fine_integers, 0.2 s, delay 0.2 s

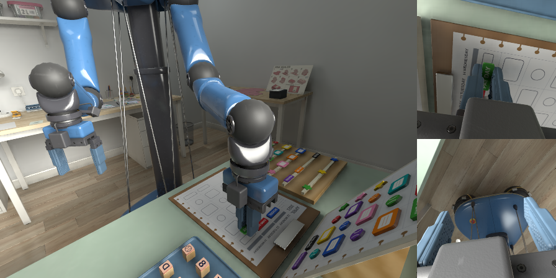R 500 -27 117, 0 0 -100, 0 -100 0, 94. L 620 390 41, 0 0 -100, -71 -71 0, 13. Base. Camera 936 339 362, -93 -6 -37, -5 100 -5
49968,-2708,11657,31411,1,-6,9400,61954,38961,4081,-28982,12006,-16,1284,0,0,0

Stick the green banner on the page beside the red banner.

49982,-2714,11652,31414,0,-4,9400,61964,38983,2742,-28987,12015,10,0,2,-6,-2
